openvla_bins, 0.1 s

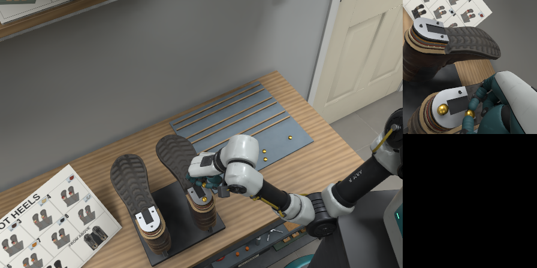R 8 148 1039, 7 59 81, -95 -21 23, 3, tips 18 33 106, 18 58 108, 7 45 63, -10 43 56, -22 42 51. Base. Camera 1956, -7 -59 -81

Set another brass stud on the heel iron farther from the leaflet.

128 128 128 128 128 128 0 128 128 128 128 128 128 128 128 128 128 128 128 128 128 128 128 128 128
